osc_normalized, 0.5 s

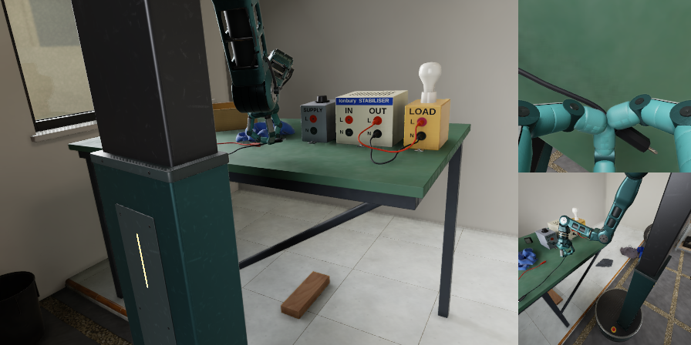R 412 220 46, 11 -4 -99, 45 -89 8, 0, tips 0 -7 134, 10 6 137, -6 4 137. Base. Camera -435 -523 305, 70 65 -30, 66 -74 -8

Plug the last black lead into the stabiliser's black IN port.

[0.363, -0.113, 0.018, -0.120, -0.148, 0.499, 0.85, 0.000, 0.000, 0.000, 0.000, 0.000, 0.000, 0.000, 0.000, 0.000, 0.000, 0.000, 0.000]
